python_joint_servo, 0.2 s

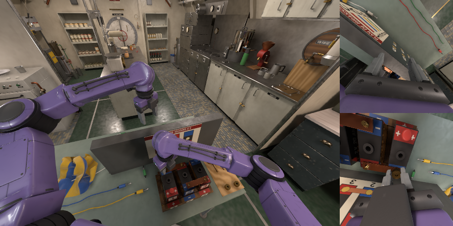R joints 71 6 100 102 -62 -126 -95, 357 85 144, 0 0 -100, -79 61 1, 25. L joints 117 46 80 97 -30 -120 -27, 502 198 323, 0 0 -100, 88 -48 0, 66. Torso joints 819. Base. Head 12 41. Camera 133 18 694, 74 16 -65, 21 -98 0
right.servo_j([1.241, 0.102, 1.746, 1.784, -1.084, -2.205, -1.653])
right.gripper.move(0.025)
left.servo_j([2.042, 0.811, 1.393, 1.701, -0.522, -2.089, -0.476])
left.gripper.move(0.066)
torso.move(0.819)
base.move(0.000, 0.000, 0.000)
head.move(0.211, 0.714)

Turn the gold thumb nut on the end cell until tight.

right.servo_j([1.341, 0.118, 1.668, 1.787, -1.078, -2.071, -1.063])
right.gripper.move(0.012)
left.servo_j([2.043, 0.811, 1.393, 1.700, -0.520, -2.090, -0.476])
